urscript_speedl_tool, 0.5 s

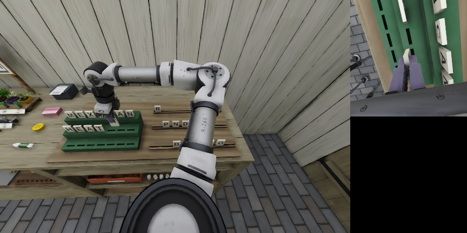R -293 421 367, -19 98 -2, -4 1 100, 6. Base. Camera 597, 0 74 67, 100 0 0

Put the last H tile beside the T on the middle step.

speedl(in_tool([0.047, 0.006, 0.066, 0.00, 0.00, 0.00]), a=5)
rq_move(255)
set_base([0.000, 0.000, 0.000])
